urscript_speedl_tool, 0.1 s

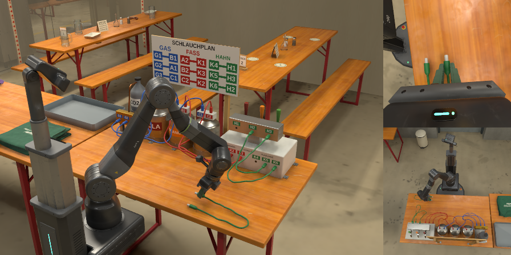R 36 1056 1534, -35 91 24, 56 0 83, 14. Base. Camera 1099, 0 43 90, 100 1 0

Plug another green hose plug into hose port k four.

speedl(in_tool([0.102, -0.024, -0.238, -0.17, -0.01, 0.34]), a=5)
rq_move(255)
set_base([0.000, 0.000, 0.00])
